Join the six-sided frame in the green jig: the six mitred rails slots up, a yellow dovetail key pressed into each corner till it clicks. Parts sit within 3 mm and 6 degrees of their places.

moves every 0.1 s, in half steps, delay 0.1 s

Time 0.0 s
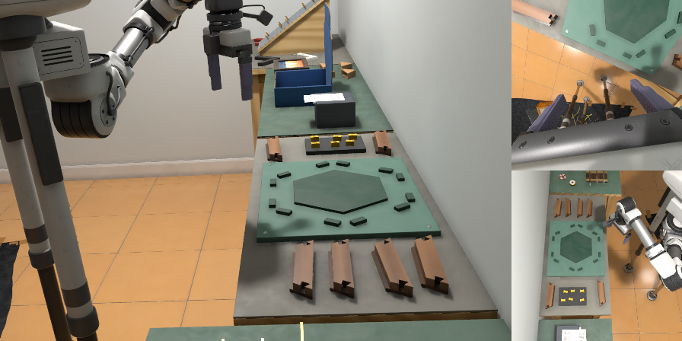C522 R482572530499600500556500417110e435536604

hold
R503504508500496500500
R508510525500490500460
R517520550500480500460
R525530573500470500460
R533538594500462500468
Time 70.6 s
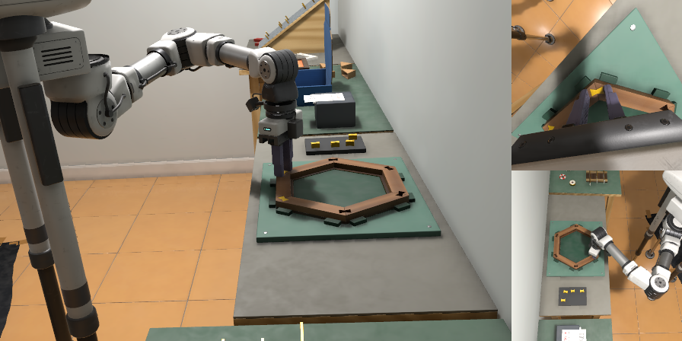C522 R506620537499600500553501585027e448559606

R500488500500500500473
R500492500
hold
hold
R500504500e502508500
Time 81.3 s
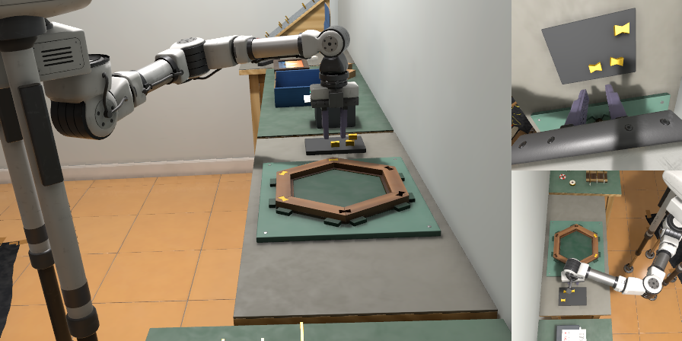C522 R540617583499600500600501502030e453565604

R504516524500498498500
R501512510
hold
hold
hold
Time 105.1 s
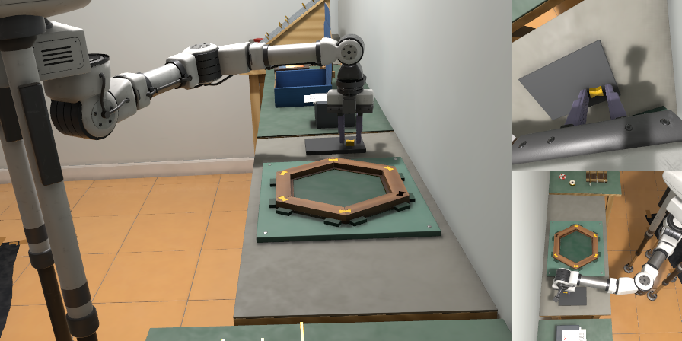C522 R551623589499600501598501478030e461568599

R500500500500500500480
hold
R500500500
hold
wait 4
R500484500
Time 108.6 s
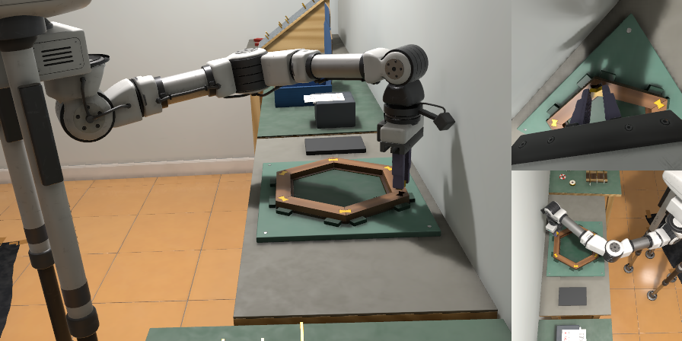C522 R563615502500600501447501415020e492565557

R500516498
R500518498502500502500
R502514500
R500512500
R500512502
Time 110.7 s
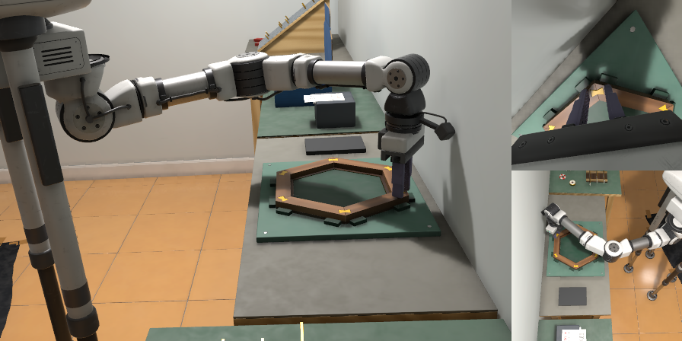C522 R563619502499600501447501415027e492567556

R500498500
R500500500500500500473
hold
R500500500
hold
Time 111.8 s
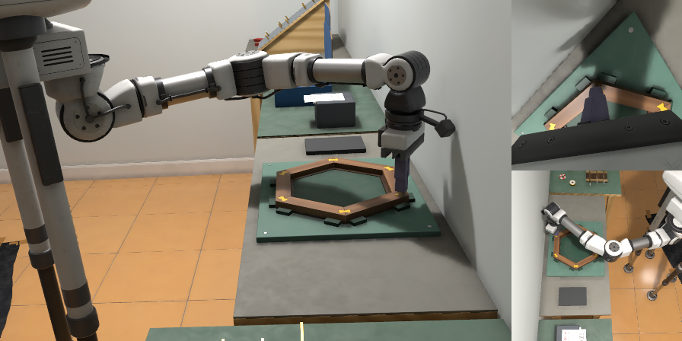C522 R563619502499600501447501415000e492567556

R500520500
R500526500
R500530500
hold
hold
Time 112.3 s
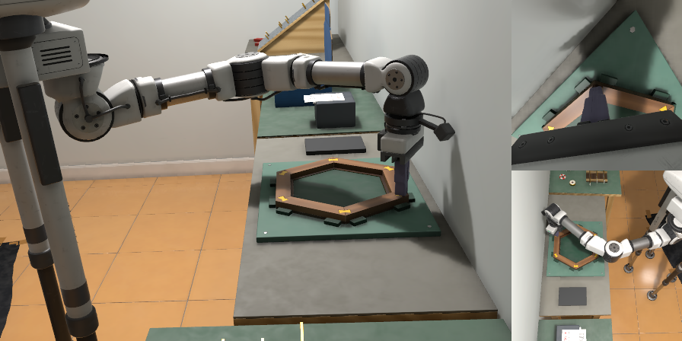C522 R563620501500600501447501415000e492568556

R500516500
R500498502500500502540
R494468503500500502540
R483432506500500500540
R460410514500500498540
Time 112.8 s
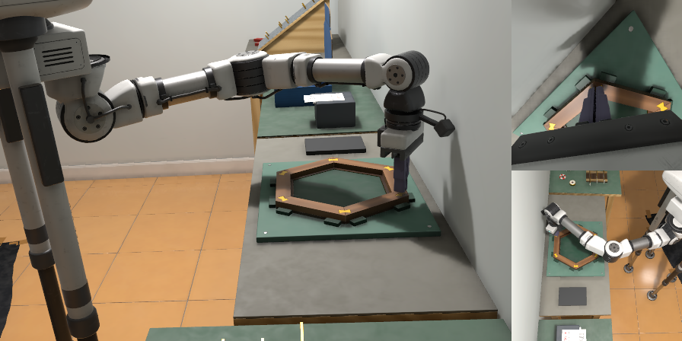C522 R561614502499600501447500415016e491564558

R438412522500500500540
R427424527500500500530
R427436527
R435452524
R448464519
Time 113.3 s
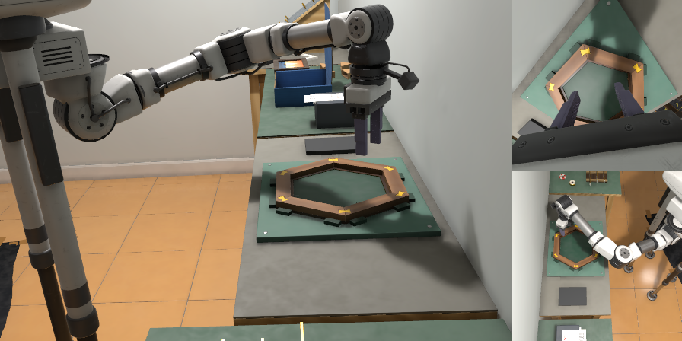C522 R545595508500600501447501415060e483555572

R465474513
R477482508
hold
R496498502
hold
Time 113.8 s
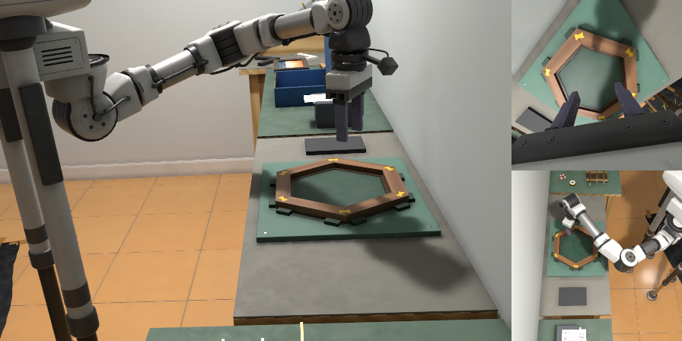C522 R539591510500600501447500415060e480553575

hold
hold
hold
hold
hold
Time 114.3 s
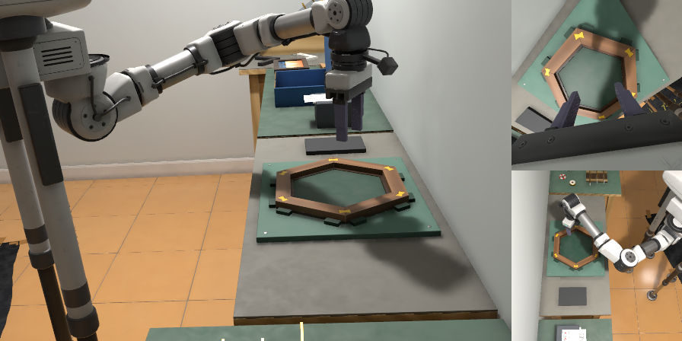C522 R539591510500600501447500415060e480553575

hold
hold
hold
hold
hold
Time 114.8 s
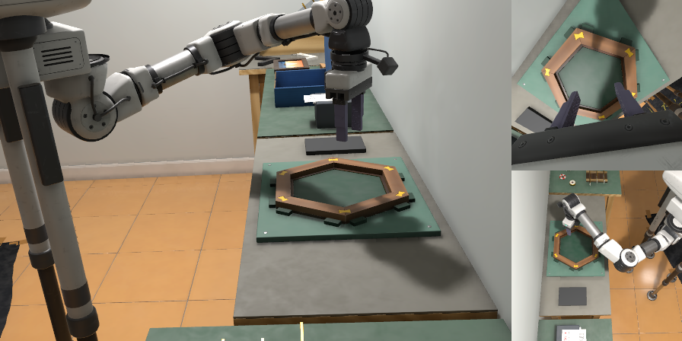C522 R539591510500600501447500415060e480553575

done
